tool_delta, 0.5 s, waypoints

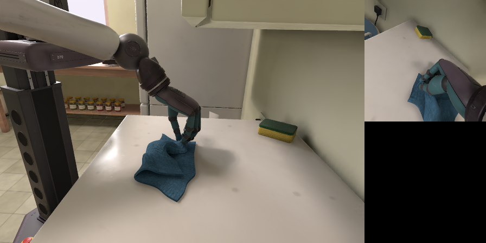R 12 254 503, 4 100 0, 100 -4 -5, 3, tips 15 33 126, 23 50 126, 4 52 126, -12 47 122, -28 49 109. Camera 1135, 1 39 92, 100 -3 0

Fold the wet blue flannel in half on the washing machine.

R503499494494501494497t501524492i498490496m501494497r500500500l500501500
